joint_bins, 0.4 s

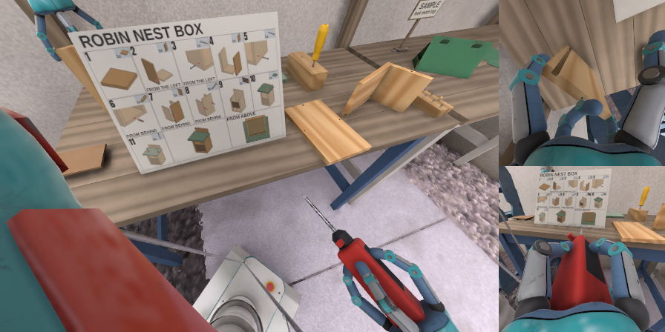R joints 21 44 -93 88 -136 -46 -58, 262 -96 914, 40 92 0, 65 -28 -71, 34, tips 0 -24 122, 22 0 122, 0 23 122, -26 0 122. L joints 19 94 -50 68 111 -65 54, 303 707 1038, -1 -6 -100, -20 -98 6, 66, tips 0 96 108, 63 0 124, 0 17 79, -64 0 124. Torso joints 641. Base. Head 35 55. Camera 135 42 1225, 47 33 -82, 57 -82 0

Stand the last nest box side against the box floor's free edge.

128 128 128 128 128 128 128 39 128 128 128 128 128 128 128 128 128 128 128 128 127 124 127 126 126 130 127 132 128 128 128 128 128 128 128 128 128 128 128 128 128 128 128 128 128 128
